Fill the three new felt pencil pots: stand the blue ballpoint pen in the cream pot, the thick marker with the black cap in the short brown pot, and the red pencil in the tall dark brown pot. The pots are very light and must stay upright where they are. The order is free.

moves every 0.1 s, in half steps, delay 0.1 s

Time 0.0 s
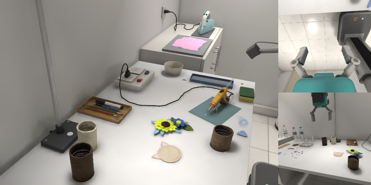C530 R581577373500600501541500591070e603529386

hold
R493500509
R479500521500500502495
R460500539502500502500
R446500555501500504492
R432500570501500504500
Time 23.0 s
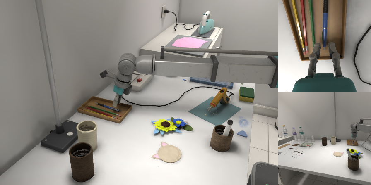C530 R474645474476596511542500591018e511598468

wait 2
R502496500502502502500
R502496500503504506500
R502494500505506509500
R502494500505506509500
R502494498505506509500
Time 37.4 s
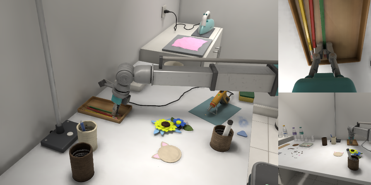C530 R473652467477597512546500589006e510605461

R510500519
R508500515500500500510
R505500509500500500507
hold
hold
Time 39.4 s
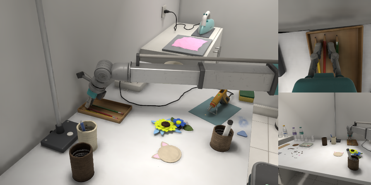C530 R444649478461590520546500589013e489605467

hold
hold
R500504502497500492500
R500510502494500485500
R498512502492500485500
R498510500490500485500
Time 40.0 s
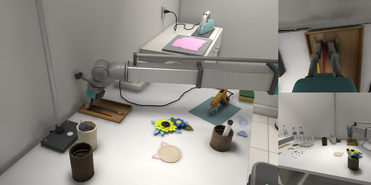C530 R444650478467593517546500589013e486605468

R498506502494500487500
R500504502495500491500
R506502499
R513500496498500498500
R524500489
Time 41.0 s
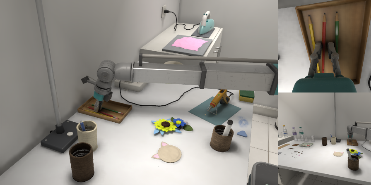C530 R455652473475596512546500589013e492605466

R556500475
R551500479
R543500481498500498500
R534500484
R524500489
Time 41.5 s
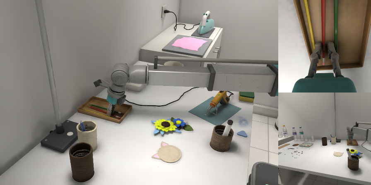C530 R469652467477596512546500589013e505605461

R515498492
R507498495
R502500498
hold
hold
R500500500500500500487
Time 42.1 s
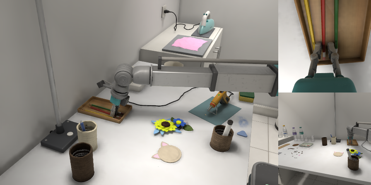C530 R472652465477597512546500589013e509605459

hold
hold
hold
hold
hold
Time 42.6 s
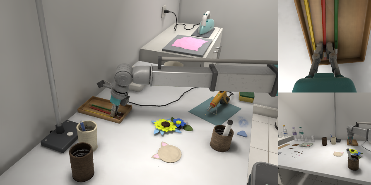C530 R472652465477597512546500589006e509605459

hold
hold
R500496500
R500482500e500482500
R500466500e500466500
R502456500e500458500
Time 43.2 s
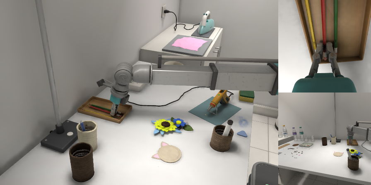C530 R472649465477597512546500589006e509603459

R500458500e500458500
R500470500e500470500
hold
R500498500
hold
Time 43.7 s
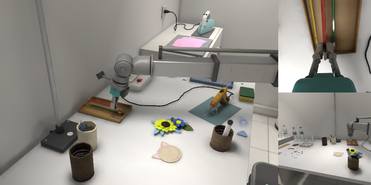C530 R472642465477597512546500589006e509595459

hold
R497498492495502505500
R494496483488506515500
R490490472481510522500
R487486462472512527500
R485480450462516527500
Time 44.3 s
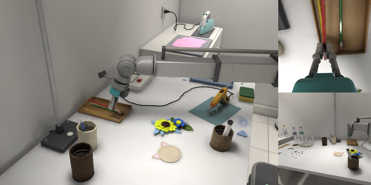C530 R470641461466594503550515585006e511595459

R482476441454520524500
R480474435449520517500
R481474431444520511500
R485470433443520504500
R486466436443518503500
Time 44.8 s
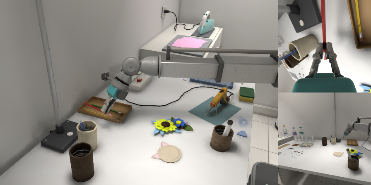C530 R465635444449581472558557558006e516595458

R488460438445518503500
R490454442445520503500
R489448444443520503500
R487446444443520503500
R482444441443518503500
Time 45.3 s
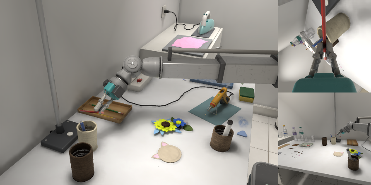C530 R462623428440558445564576512006e517595455

R478440439443518501500
R472438436443516501500
R471438434444516499500
R472440436444516495500
R476444436444516493500
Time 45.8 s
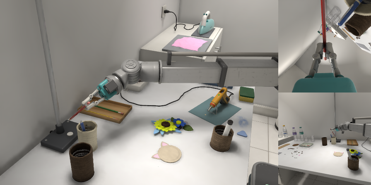C530 R455608411430526433562568462006e515595446

R488452442445516489500
R499462445446516483500
R516470454448514479500
R528478459451514477500
R534486470457512476500
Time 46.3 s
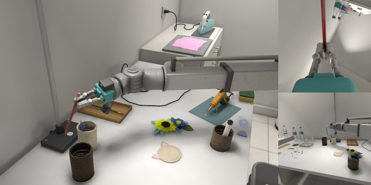C530 R455597396423506437562530427006e517595432

R533494478464510479500
R526498487474508484500
R519498492483504488500
R511498495
R504500499498500498500
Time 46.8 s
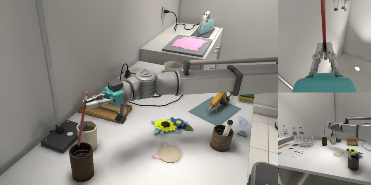C530 R462596392419502442558500419006e527595425

hold
hold
R491516493505500493500
R481532487510500485500
R472544480515500480500
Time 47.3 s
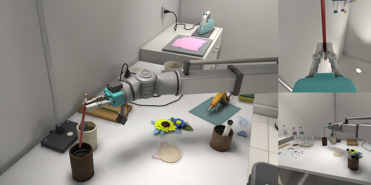C530 R461598391419507442558500419006e526595424

R468550480517500476500
R469554478518500474500
R472552480518500474500
R476552483520500474500
R478550485519500476500
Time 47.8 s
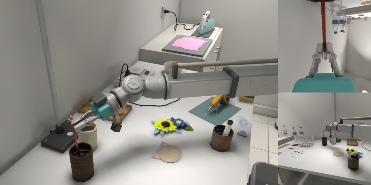C530 R453611385423534445558500419006e516595418

R481544487517500478500
R487536490513500480500
R493524493510500485500
R496516497507500491500
R498508500
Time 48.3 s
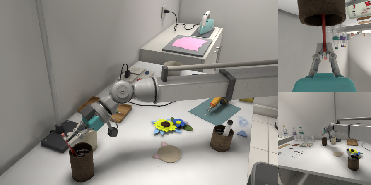C530 R449621383431553451558500419006e508595412

R498502500500500498518
hold
hold
hold
hold
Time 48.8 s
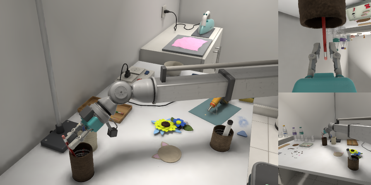C530 R449622383432554451558500419023e507595412

hold
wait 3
R515492506497500504509
R531482512495500509518
R550472515492500515500
R563466514489502519527
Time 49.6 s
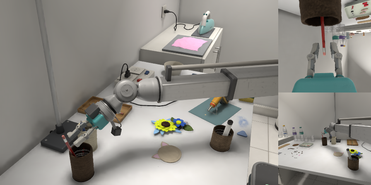C530 R453619384429550450558500419024e511595414

R574458518487502522500
R573456524487502524535
R549464541487500519500
R523476554489498511531
R510484550491498507500
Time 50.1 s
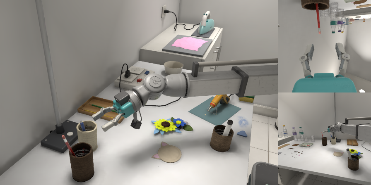C530 R469610392422530446557501418051e532595422

R509486536493498505500
R506492517
hold
R500498500
hold
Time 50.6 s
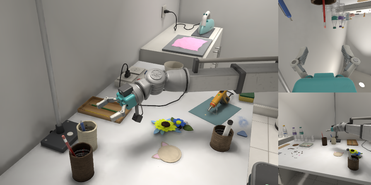C530 R471608399421526444558500419070e535595430

hold
hold
hold
hold
hold
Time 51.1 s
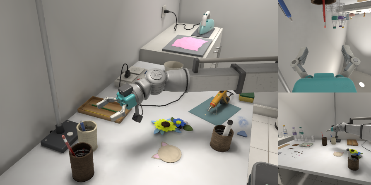C530 R471607399421526444558500419070e535595430

hold
hold
hold
hold
hold
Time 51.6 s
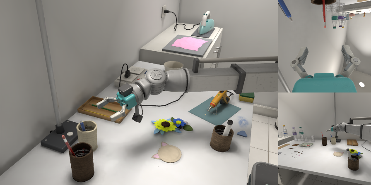C530 R471607399421526444558500419070e535595430

done
